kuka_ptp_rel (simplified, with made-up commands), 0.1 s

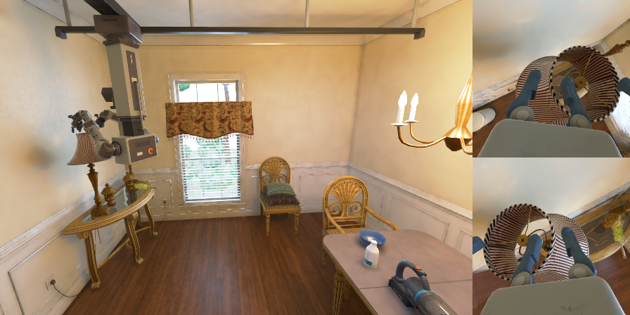R joints 134 -10 42 28 53 -43 137, 599 -83 860, 72 12 -68, 17 -99 1, 32. L joints 135 -6 43 33 48 -43 140, 602 80 858, 71 -18 -68, -22 -97 2, 32. Torso joints 827. Base. Camera -1361 1171 1006, 36 -90 -24, -93 -37 -2

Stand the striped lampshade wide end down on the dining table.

R: PTP_REL {A1 -1.36, A2 -0.22, A3 0.11, A4 -0.55, A5 -0.75, A6 1.00, A7 0.30}
L: PTP_REL {A1 -1.41, A2 -0.24, A3 -0.19, A4 -0.83, A5 -0.92, A6 0.54, A7 0.05}
